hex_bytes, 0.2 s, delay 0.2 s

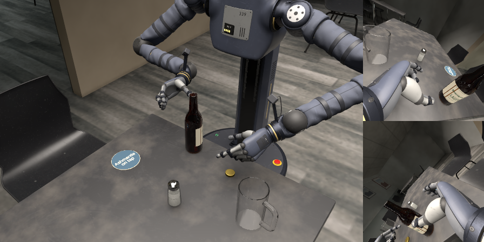R -33 641 1002, 29 6 -96, -96 -2 -29, 88, tips 15 -5 124, 21 98 126, 4 98 125, -12 98 122, -28 97 106. L 124 698 805, -76 50 41, 47 -1 88, 56, tips 15 1 125, 15 -96 126, 7 -44 74, -10 -41 65, -22 -39 59. Camera 787, -2 59 80, 100 3 0

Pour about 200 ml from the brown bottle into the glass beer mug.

8978966329627927E61568008008008008008008008008008008008008008008008588638AB80D9A780B5D5800800800800800800800800800800800800800800800
